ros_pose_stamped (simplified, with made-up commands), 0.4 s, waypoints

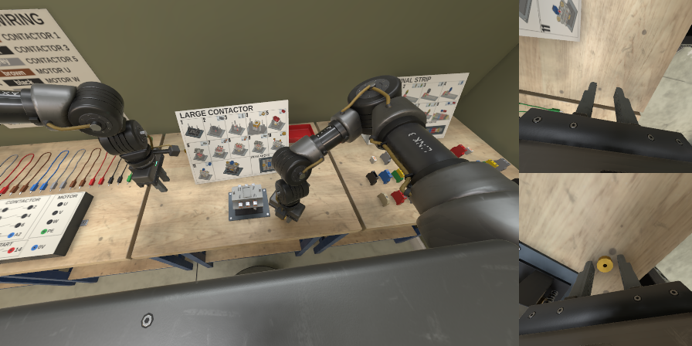R 352 -127 18, 0 0 -100, -66 -75 0, 39. L 461 271 153, 0 0 -100, -100 0 0, 30. Base. Head -7 55. Camera 122 -8 647, 57 -7 -82, -12 -99 0
right_pose: {position: {x: 0.3523, y: -0.1271, z: 0.0180}, orientation: {x: 0.935, y: -0.355, z: 0.000, w: 0.000}}
right_gripper: {position: 0.0395}
left_pose: {position: {x: 0.4609, y: 0.2712, z: 0.1529}, orientation: {x: -0.707, y: 0.708, z: 0.000, w: 0.000}}
left_gripper: {position: 0.0304}
base: {forward: 0.0000, left: 0.0000, turn_left: 0.000}
head: {pan: -0.121, tilt: 0.959}

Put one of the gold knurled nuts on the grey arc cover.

right_pose: {position: {x: 0.3522, y: -0.1271, z: 0.0182}, orientation: {x: 0.935, y: -0.355, z: 0.000, w: 0.000}}
right_gripper: {position: 0.0204}
left_pose: {position: {x: 0.4609, y: 0.2710, z: 0.1529}, orientation: {x: -0.707, y: 0.708, z: 0.000, w: -0.001}}
head: {pan: -0.120, tilt: 0.958}
